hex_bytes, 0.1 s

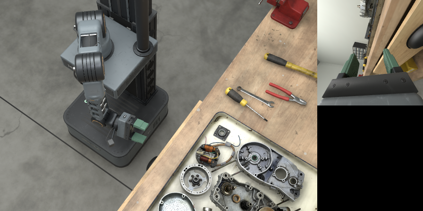R -43 1566 647, 91 -4 -40, -12 92 -37, 64. Camera 2466, 1 90 44, 100 -1 0

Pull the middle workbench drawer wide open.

7F591C7E57F78598C551B
